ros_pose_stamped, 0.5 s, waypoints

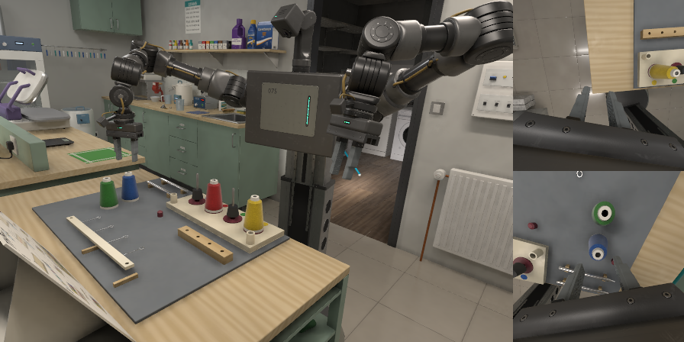R 471 -435 164, 0 0 -100, 32 -95 0, 50. L 472 310 266, 19 -10 -98, -48 -88 0, 30. Base. Camera 1160 506 476, -82 -49 -30, -53 85 4
right_pose: {position: {x: 0.4706, y: -0.4352, z: 0.1640}, orientation: {x: 0.987, y: 0.162, z: 0.002, w: 0.000}}
right_gripper: {position: 0.0505}
left_pose: {position: {x: 0.4721, y: 0.3102, z: 0.2658}, orientation: {x: 0.964, y: -0.246, z: 0.103, w: 0.026}}
left_gripper: {position: 0.0299}
base: {forward: 0.0000, left: 0.0000, turn_left: 0.000}

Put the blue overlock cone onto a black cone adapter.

right_pose: {position: {x: 0.4700, y: -0.4336, z: 0.1094}, orientation: {x: 0.987, y: 0.162, z: 0.002, w: 0.001}}
left_pose: {position: {x: 0.4722, y: 0.3101, z: 0.2657}, orientation: {x: 0.963, y: -0.246, z: 0.103, w: 0.026}}
base: {forward: 0.0002, left: 0.0000, turn_left: 0.000}
